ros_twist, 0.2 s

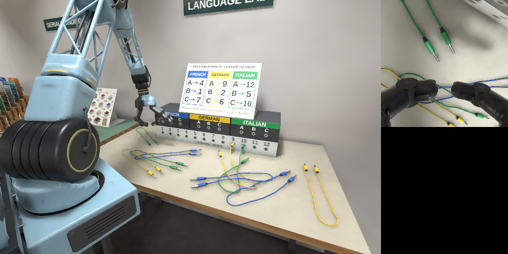R 560 405 128, -1 -18 -98, 68 -73 12, 16, tips 0 -21 158, 30 125 157, 0 19 160, -30 125 157. Base. Camera 5 -466 501, 66 66 -36, 70 -72 -2

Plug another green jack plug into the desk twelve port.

twist: {linear: {x: 0.022, y: 0.145, z: -0.100}, angular: {x: -0.01, y: -0.02, z: -0.08}}
gripper: {position: 0.016}
thumb: {thumb_x: 0.000, thumb_y: 0.000, thumb_z: 0.000}
index: {index_x: 0.000, index_y: 0.000, index_z: 0.000}
middle: {middle_x: 0.000, middle_y: 0.000, middle_z: 0.000}
ring: {ring_x: 0.000, ring_y: 0.000, ring_z: 0.000}
cmd_vel: {linear: {x: 0.000, y: 0.000}, angular: {z: 0.00}}
